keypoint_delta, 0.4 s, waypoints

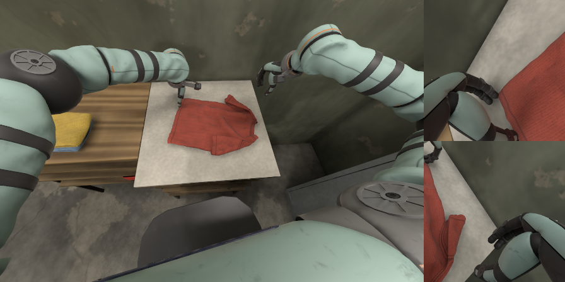R 195 343 399, 0 100 0, -33 0 94, 36, tips 13 15 104, 18 63 105, 4 64 105. L -118 464 447, -15 96 -24, 3 -24 -97, 53, tips 13 -7 104, 18 -72 105, 3 -72 105. Base. Head -14 52. Camera 486, 4 88 47, 100 -4 0

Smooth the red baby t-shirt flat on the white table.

R500501500501500496498500505t500500500i499500500m500500500 L499501503500498495499501503t500499500i500498500m500500500 B500500500 E500500
